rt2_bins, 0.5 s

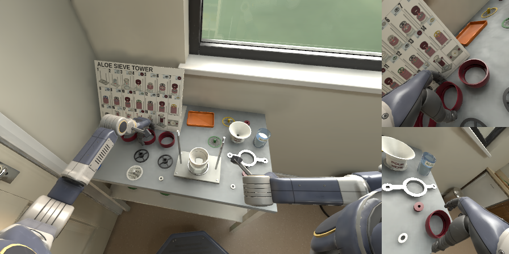R 291 -278 53, 0 0 -100, 42 -91 0, 92, tips 15 -6 125, 24 101 125, 7 100 125, -10 40 66, -21 39 59. L 588 157 29, 0 0 -100, -91 42 0, 72, tips 15 -3 124, 24 -90 125, 6 -90 125, -10 -40 66, -21 -39 60. Base. Head -5 52. Camera 108 -7 684, 62 -5 -79, -9 -100 0

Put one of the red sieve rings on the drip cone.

0 128 128 128 128 128 128 11 128 128 128 128 128 128 128 128 128 128 128 128 128 128 128 128 128 137 128 128 128 109 128 120 128 127 130 128 128 132 127 128 128 124 129 128 125 128 128 128 128 128
